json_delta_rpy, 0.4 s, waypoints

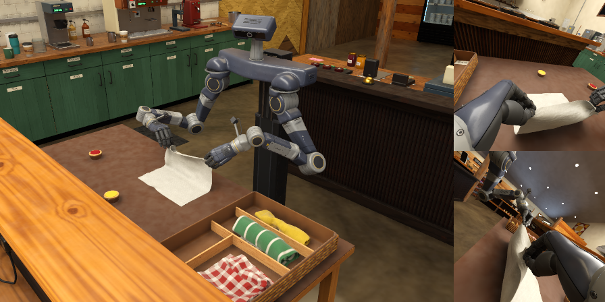R 405 -206 124, 7 60 -80, 8 79 61, 0, tips 14 48 121, 22 52 125, 3 55 126, -13 48 122, -28 50 109. L 414 74 159, 5 -77 -63, -100 -6 0, 0, tips 14 -43 124, 21 -48 125, 2 -48 126, -13 -47 121, -27 -49 109. Base. Camera 1449 1241 964, -63 -64 -44, -71 70 0

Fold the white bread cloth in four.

{"right": {"position": {"x": -15.9, "y": 0.8, "z": -28.2}, "rotation": {"roll": -1.7, "pitch": 0.2, "yaw": 1.1}, "thumb": {"thumb_x": 3.4, "thumb_y": 16.2, "thumb_z": -8.7}, "index": {"index_x": -2.5, "index_y": -13.0, "index_z": -6.1}, "middle": {"middle_x": 1.2, "middle_y": -9.2, "middle_z": -4.5}, "ring": {"ring_x": 0.0, "ring_y": 0.9, "ring_z": 0.0}, "little": {"little_x": 0.1, "little_y": 0.9, "little_z": 0.0}}, "left": {"position": {"x": -15.8, "y": -0.4, "z": -28.4}, "rotation": {"roll": -0.3, "pitch": 0.2, "yaw": -0.4}, "thumb": {"thumb_x": 5.0, "thumb_y": -27.0, "thumb_z": -13.0}, "index": {"index_x": -1.3, "index_y": 16.7, "index_z": -8.2}, "middle": {"middle_x": 2.6, "middle_y": 8.7, "middle_z": -4.6}, "ring": {"ring_x": 0.1, "ring_y": -0.8, "ring_z": 0.9}, "little": {"little_x": -0.1, "little_y": 0.1, "little_z": 0.0}}, "base": {"forward": 0.0, "left": -0.3, "turn_left": 0.0}}
